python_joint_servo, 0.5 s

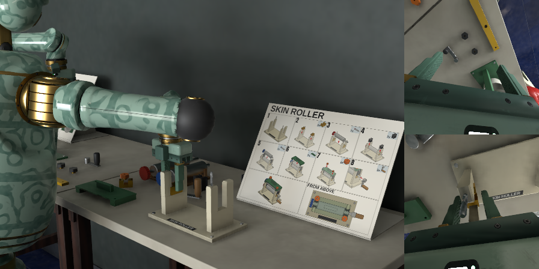R joints 91 63 -91 126 -131 103 32, 406 -260 85, 1 0 -100, 0 -100 0, 39. L joints 140 66 -117 124 143 -108 134, 400 298 233, 0 -1 -100, -71 70 -1, 110. Torso joints 271. Base. Camera -495 -1299 547, 68 70 -23, 71 -70 -1
right.servo_j([1.592, 1.091, -1.584, 2.204, -2.292, 1.793, 0.560])
right.gripper.move(0.039)
left.servo_j([2.440, 1.159, -2.041, 2.166, 2.494, -1.892, 2.338])
left.gripper.move(0.110)
torso.move(0.271)
base.move(0.000, 0.000, 0.000)

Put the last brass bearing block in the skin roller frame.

right.servo_j([1.759, 1.098, -1.548, 2.218, -2.189, 1.937, 0.490])
left.servo_j([2.437, 1.158, -2.042, 2.165, 2.491, -1.890, 2.336])
base.move(0.000, 0.000, 0.001)
